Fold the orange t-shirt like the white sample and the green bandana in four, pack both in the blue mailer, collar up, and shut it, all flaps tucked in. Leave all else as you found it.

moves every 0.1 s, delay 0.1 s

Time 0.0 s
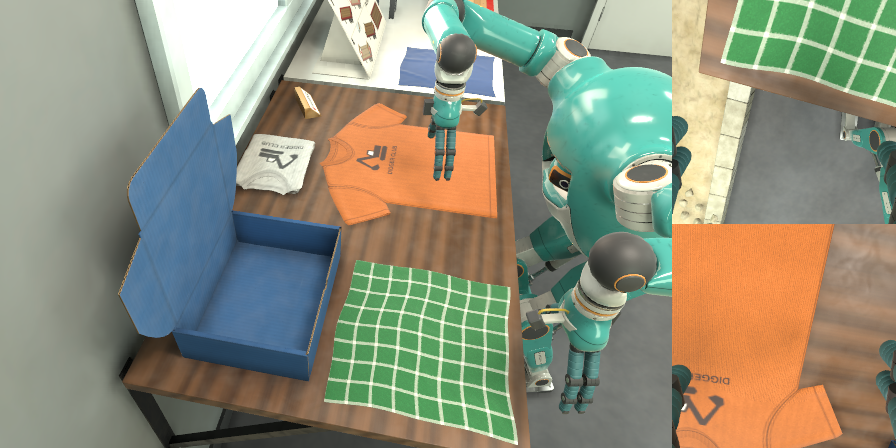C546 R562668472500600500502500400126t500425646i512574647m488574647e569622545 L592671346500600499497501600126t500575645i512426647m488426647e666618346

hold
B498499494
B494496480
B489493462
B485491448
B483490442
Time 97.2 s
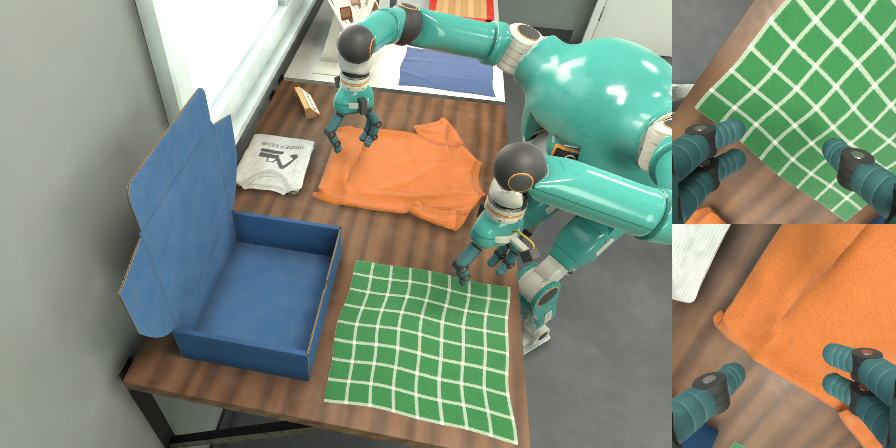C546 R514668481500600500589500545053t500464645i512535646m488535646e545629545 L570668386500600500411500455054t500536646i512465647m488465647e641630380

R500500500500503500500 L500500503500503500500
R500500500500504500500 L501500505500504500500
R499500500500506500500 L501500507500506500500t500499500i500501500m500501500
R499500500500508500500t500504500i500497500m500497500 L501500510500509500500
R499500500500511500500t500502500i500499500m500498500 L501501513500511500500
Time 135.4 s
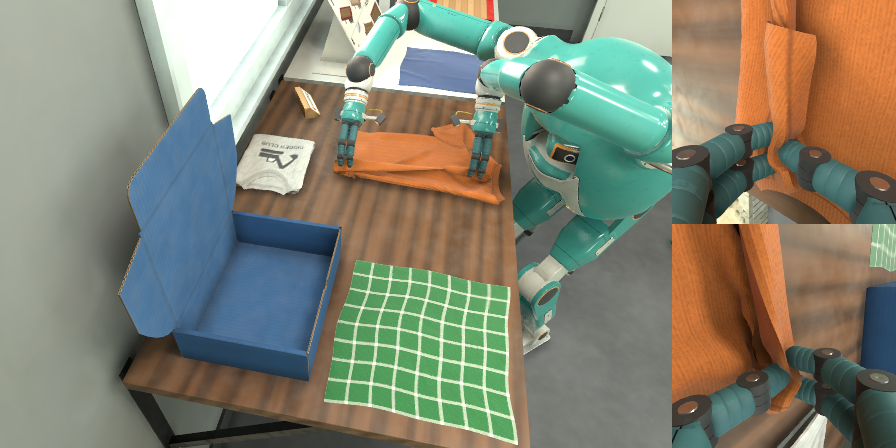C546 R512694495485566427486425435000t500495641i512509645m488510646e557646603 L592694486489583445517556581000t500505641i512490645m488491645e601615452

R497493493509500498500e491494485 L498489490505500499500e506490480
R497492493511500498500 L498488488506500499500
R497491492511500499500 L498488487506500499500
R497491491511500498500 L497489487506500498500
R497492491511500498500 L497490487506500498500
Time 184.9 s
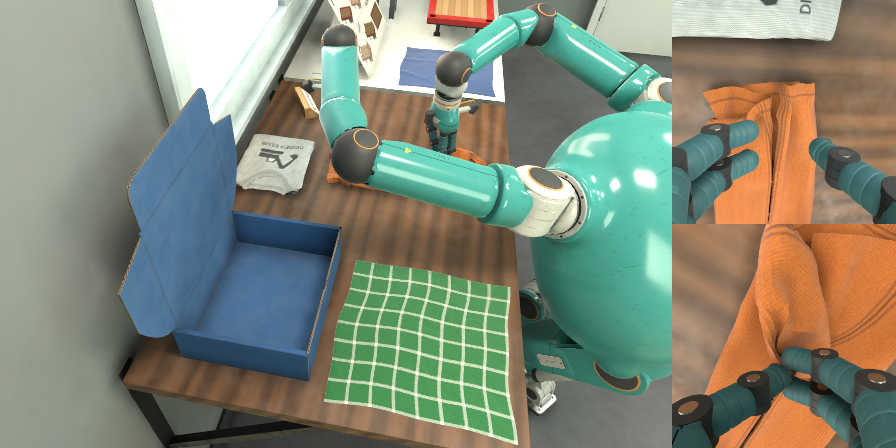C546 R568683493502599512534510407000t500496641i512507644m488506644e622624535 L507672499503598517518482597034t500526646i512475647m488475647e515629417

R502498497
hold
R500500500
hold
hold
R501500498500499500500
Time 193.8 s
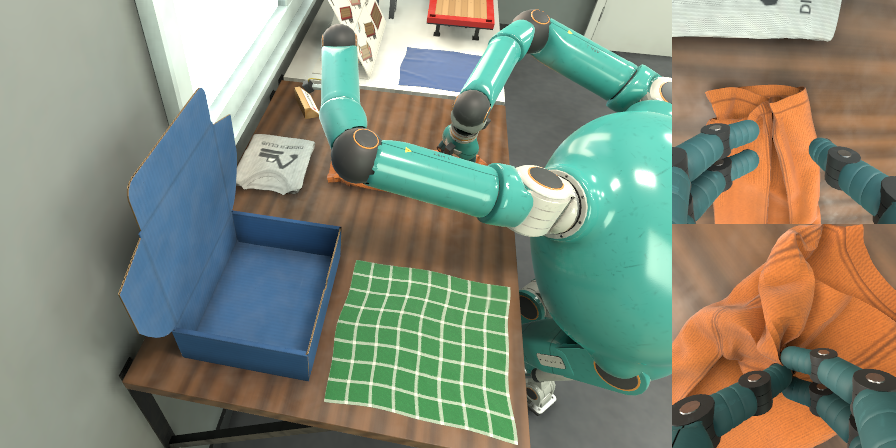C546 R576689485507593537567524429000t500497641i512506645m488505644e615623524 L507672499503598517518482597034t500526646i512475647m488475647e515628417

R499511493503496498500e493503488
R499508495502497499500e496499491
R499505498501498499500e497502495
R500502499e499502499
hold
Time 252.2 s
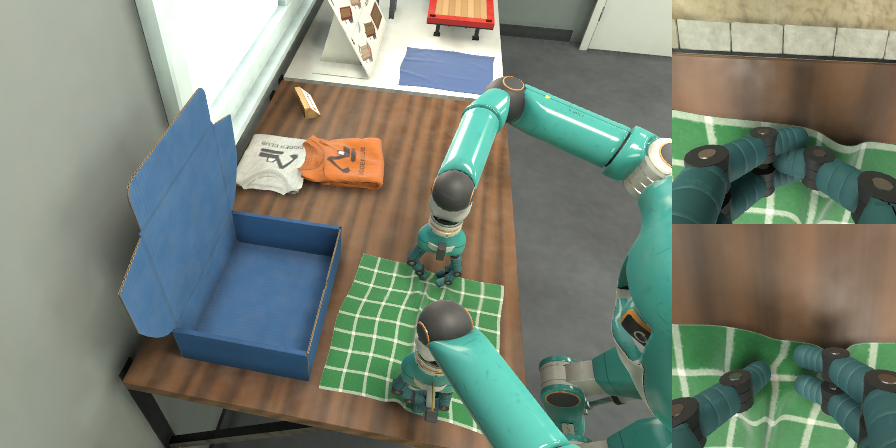C546 R556699410500600500598500481015t500482645i512515646m488514646e592636474 L542700340500600500402500519000t500501634i512507639m488507639e575632275

R500501500t500509497i500492498m500493498 Lt500521508
R500500500i500495499 Li500473510
Rt500500501i500499500m500499500
Rt500498502i500501501m500501501
Rt500497502i500502502m500502502
Rt500497502
Lt500519508i500474510m500474510
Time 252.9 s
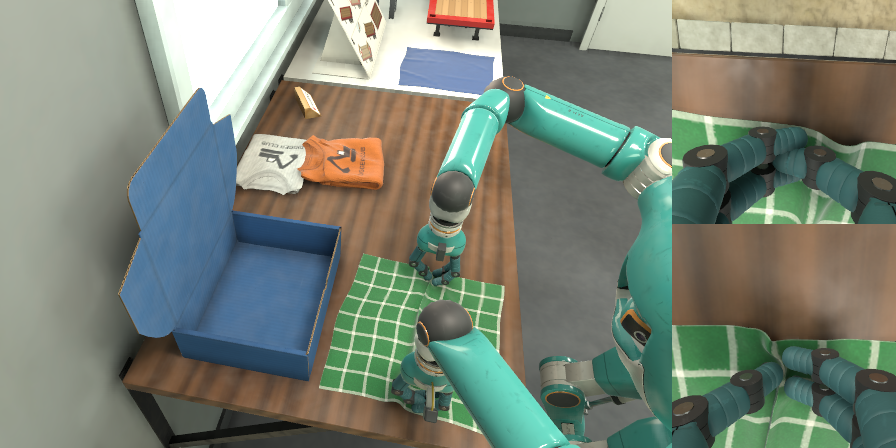C546 R556699410500600500598500481002t500489644i512508646m488508646e592636474 L542700340500600500402500519000t500501634i512507638m488507639e575632275

Rt500497501i500503501m500503501 Lt500523508i500471510m500470510
Rt500495501i500506501m500506501
Rt500493501i500509501m500508501
Rt500494501i500508501m500508501
Rt500494501i500507501m500507501
Ri500505501
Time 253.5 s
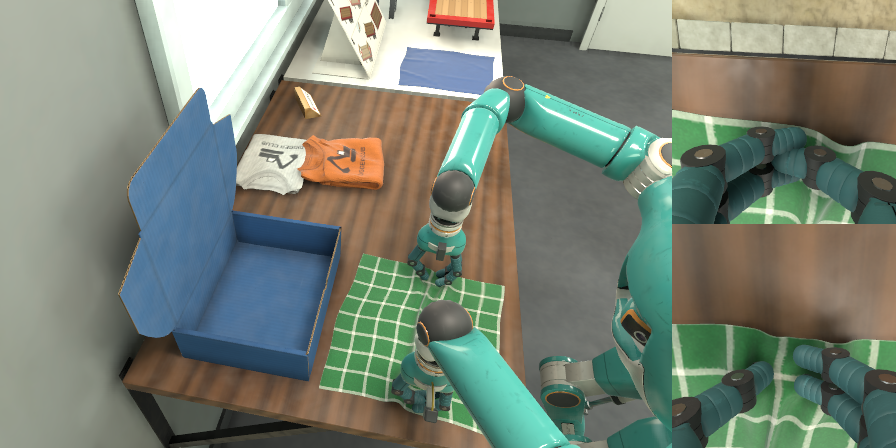C546 R556699410500600500598500481014t500484645i512515646m488515646e592636474 L542700340500600500402500519000t500501634i512506638m488506638e575632275

Rt500496501m500504501
Ri500504500m500504500
hold
Lt500524508i500471510
Rt500499500i500501500m500501500
Rt500506498i500495499m500495499
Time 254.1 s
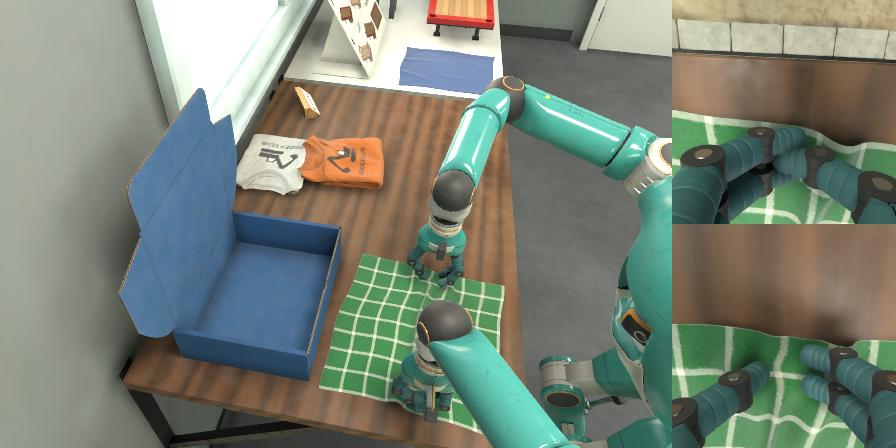C546 R556699410500600500598500481021t500481645i512520646m488520646e592636474 L542700340500600500402500519000t500501634i512506638m488506638e575632275

Rt500512496i500491498m500490498
Rt500517493i500486495m500486495
Rt500495502i500501501m500501501 Lm500471510
Rt500490504
hold
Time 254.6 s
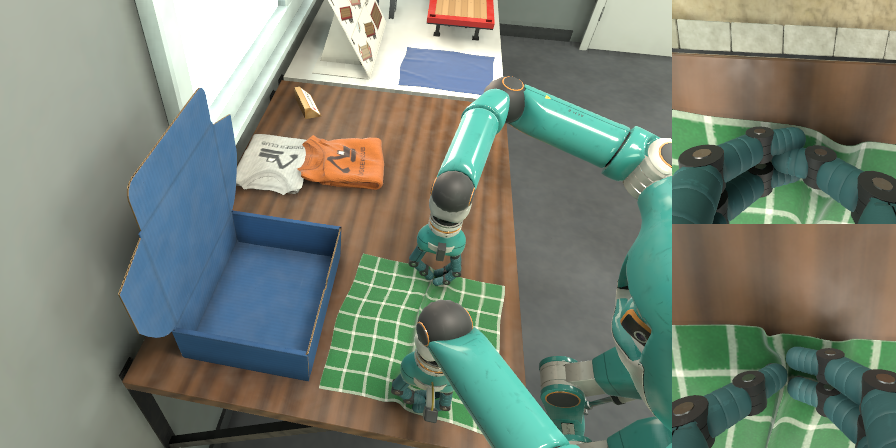C546 R556699410500600500598500481005t500490643i512512645m488512645e592636474 L542700340500600500402500519000t500501634i512505638m488506638e575632275

hold
Rt500496501i500503501m500503501
Rt500494501i500505501m500505501 Lt500522510i500474511m500474511
Rt500494501i500505501m500506501 Lt500527510i500469511m500469511
Rt500494501i500505501 Lm500469510
R500501500i500505501m500505501 Li500470510
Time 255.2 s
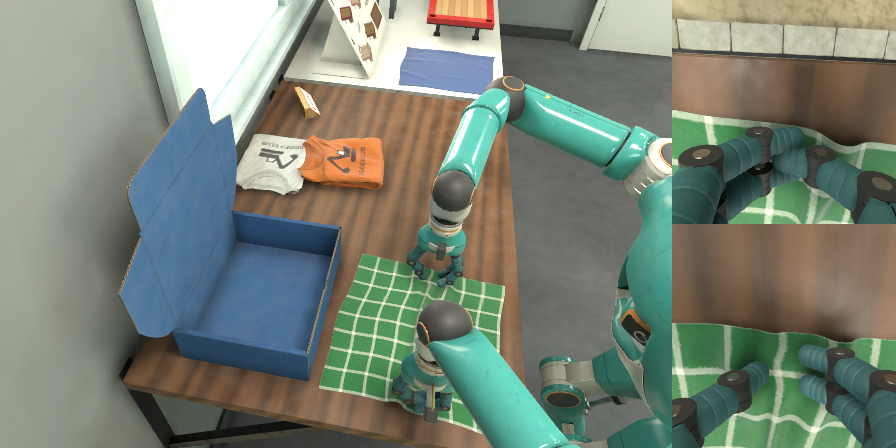C546 R556699410500600500598500481021t500480645i512518647m488518647e592636474 L542700340500600500402500519000t500508638i512497643m488497642e575632275

Rt500496500m500504500 L500500500t500510503m500487502
Rt500499500 Lt500501501i500494500
Ri500503500 Lt500498500i500498500m500499500
Ri500501500m500501500 Lt500497500i500500499m500501500
Rt500506498i500495499m500494499 Lt500497501i500502500m500502500
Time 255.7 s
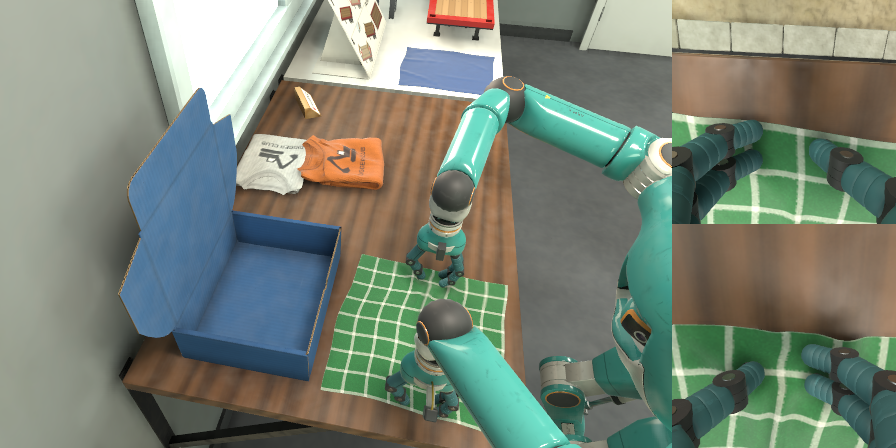C546 R556699410500600500598500481026t500478645i512521647m488522647e592636474 L541699340500600500402500519031t500526644i512477647m488478647e575632275

Rt500512496i500489497m500489497 Lt500497501i500502500m500503500
Rt500517494i500486496m500486496 Lm500503499
Rt500497502i500503501m500502501 Lt500498500i500502500m500503499
hold
Lt500496499i500504499m500504499
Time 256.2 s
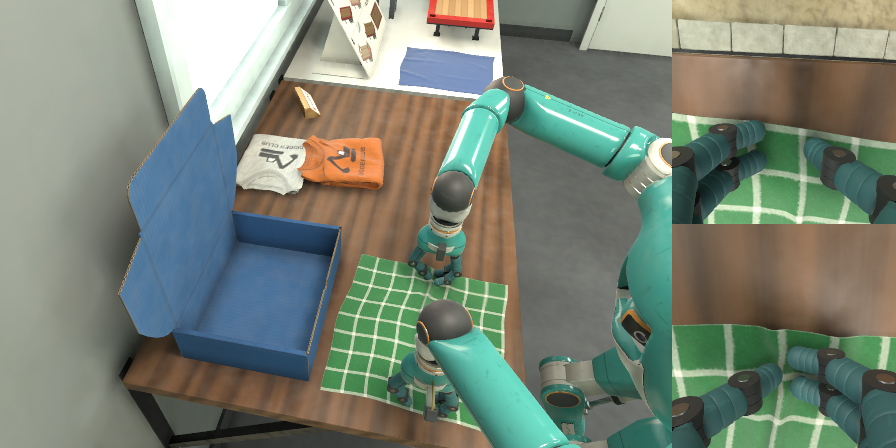C546 R556699410500600500598500481009t500487643i512513645m488514645e592636474 L542699340500600500402500519025t500522645i512479647m488481646e575632275

Rt500495501 Lt500490497i500509498m500508498
Rt500496501 Lt500486495i500512496m500511497
Rt500493501i500505501m500504501
Rm500505501 Lt500497499i500502499m500502499
Rt500493501i500506501m500505501 Lt500508503i500493502m500493502
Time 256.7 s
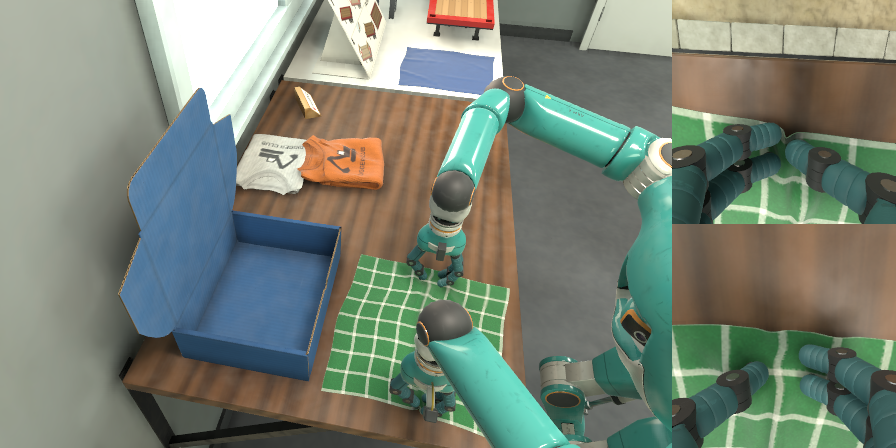C546 R556699410500600500598500481022t500480645i512519646m488519646e592636474 L542700340500600500402500519001t500509641i512491643m488491643e575632275

Rt500496500m500505500 Lt500513505i500488503m500487503
Ri500504500 Lt500512504i500489503
hold
Ri500501500m500501500 Lt500504501i500496501
Rt500506499i500495499m500495499 Lt500503501i500496501
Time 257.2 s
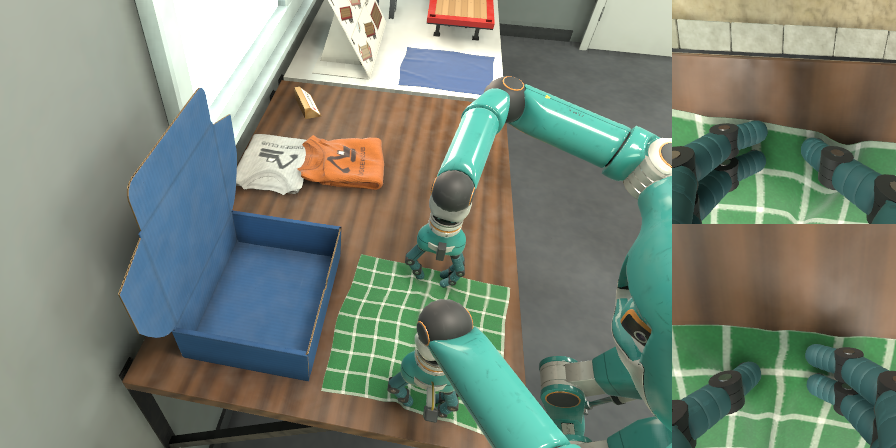C546 R556699410500600500598500481031t500475645i512523646m488524646e592636474 L542699340500600500402500519024t500521645i512480646m488480646e575632275

Rt500513496i500489497m500490497 Lt500503501
R500500500t500519493i500485495m500485495 Lt500504501
Ri500488496m500488496 Lt500506501i500494501m500497501
Rt500504498i500497499m500497499 Lt500506500m500497500
Rt500490504i500508503m500508503 Lt500506500i500494500
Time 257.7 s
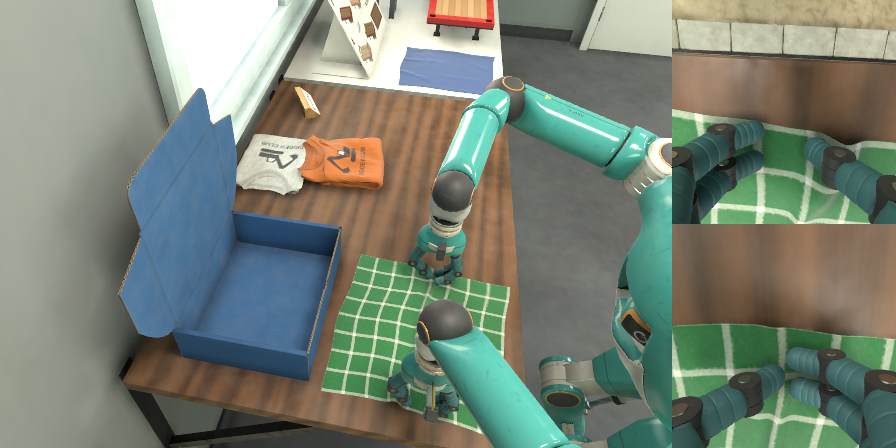C546 R556699410500600500598500481000t500493639i512509642m488510642e592636474 L542699340500600500402500519029t500524646i512478646m488478647e575632275

Rt500482506i500515504m500514504 Lm500498500
L500501500t500501500
Ri500508502m500507502 Lt500497499i500501500m500502500
Lt500490498i500508499m500506499
Lt500484495i500513497m500511497
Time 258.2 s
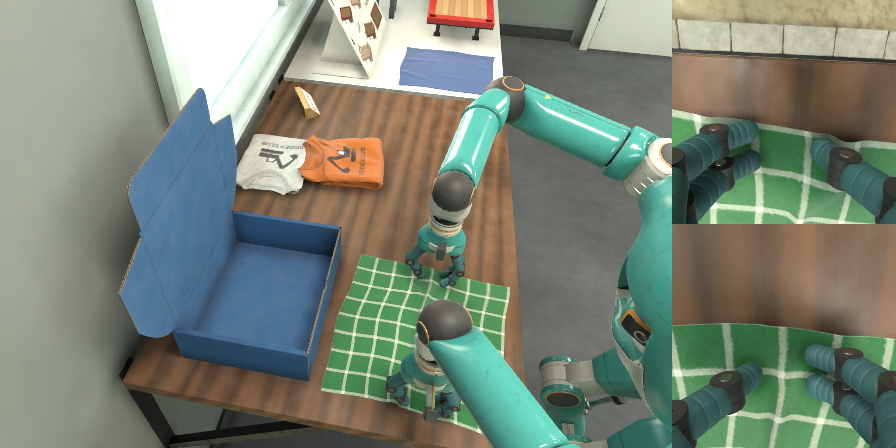C546 R556699410500600500598500481030t500476645i512523646m488523646e592636474 L541699340500600500402500519033t500526645i512475646m488477646e575632275

Rt500497500i500503500m500503500 L500500500t500484494i500513496m500512496
R500497500499500499500i500504500 L499497500500500499500t500494497i500505498m500505498
R500494500499500497500t500496500i500506500m500505500 L499494500500500497500t500507503i500495502m500494502
R500494501t500497500i500504500 L500494500t500518506i500485504m500484504
R500496500t500495500i500504500m500505500 L500495500t500513505i500490503m500489503
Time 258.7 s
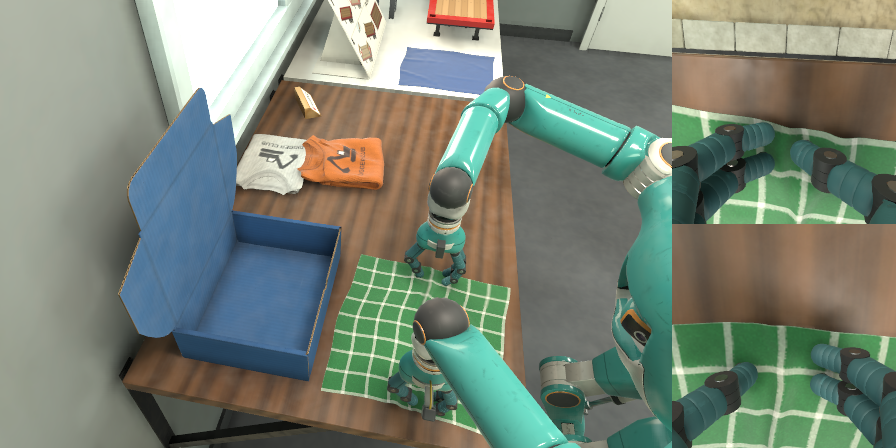C546 R556697410503600499598497481038t500472645i512528647m488527647e592636474 L541698340503600500402503519015t500516642i512484644m488484645e574631275

R500497500500500499500i500503500 L500497500500500499500t500513502i500488501m500488501
Rt500496500i500504500m500504500 L500498500t500504500i500496500m500496500
R499498500t500496500i500504500m500504500 L500498500t500508500i500492500m500492500
Rt500496500i500504500m500504500 Lt500503500i500496500m500496500
R500498500t500496500i500504500m500504500 L500499500t500507500i500493500m500493500
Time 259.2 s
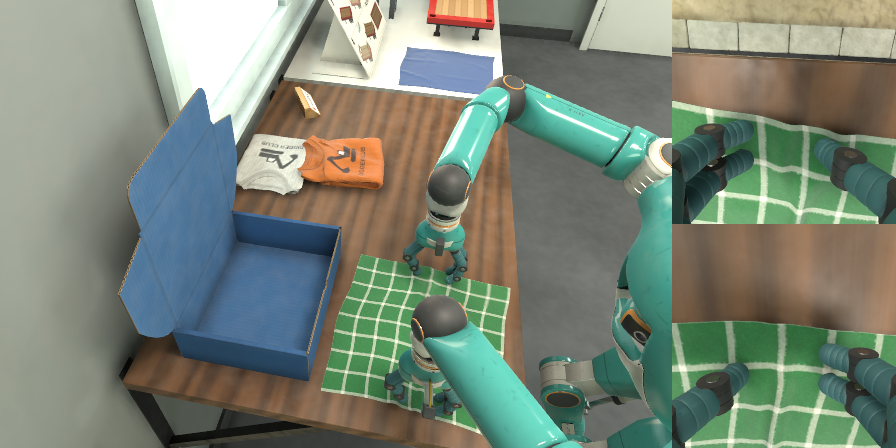C546 R556696410504600499598496481049t500466645i512533647m488532647e592635474 L541697340504600500402504519045t500531645i512470646m488470647e574631276

Rt500496500i500504500m500504500 L500499500t500504500i500496500m500496500
R500499500t500495500i500505500m500505500 Lt500507500i500493500m500493500
L500499500i500495500m500495500
hold
Ri500501500
